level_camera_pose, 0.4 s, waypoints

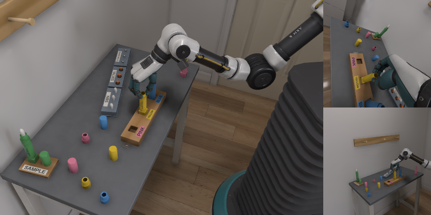R -28 709 774, -4 100 4, -90 -2 -44, 11, tips 15 33 125, 24 58 125, 6 58 125, -10 42 57, -22 41 52. Base. Camera 833, 4 71 71, 100 -5 0
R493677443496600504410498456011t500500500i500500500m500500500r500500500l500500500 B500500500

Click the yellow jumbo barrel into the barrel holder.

R494683444496600504410498456000t502518494i499492498m499492497r500501499l500500499
